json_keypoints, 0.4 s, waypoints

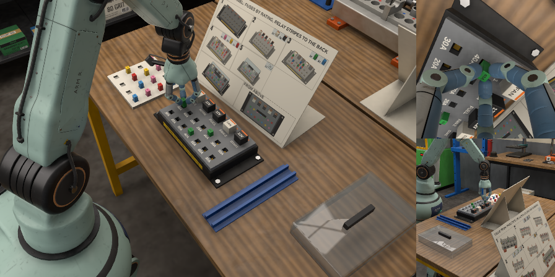R 424 103 77, 5 0 -100, 99 -15 5, 11, tips 0 -14 146, 11 7 146, -13 7 146. Base. Camera -138 -516 861, 48 45 -76, 68 -73 0
{"arm": {"points": [418.7, 103.9, 196.9, 408.8, 105.6, 76.3, 439.7, 101.0, 77.8], "thumb": [0.0, -13.5, 146.2], "index": [11.3, 6.6, 146.2], "middle": [-12.6, 6.8, 146.2]}, "base": [0.0, 0.0, 0.000]}

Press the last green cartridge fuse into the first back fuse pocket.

{"arm": {"points": [418.2, 103.8, 191.6, 414.0, 104.7, 71.2, 433.7, 101.8, 72.2], "thumb": [0.0, -7.2, 143.2], "index": [2.0, 1.6, 141.3], "middle": [-2.7, 1.8, 141.5]}, "base": [-0.7, -0.1, 0.000]}
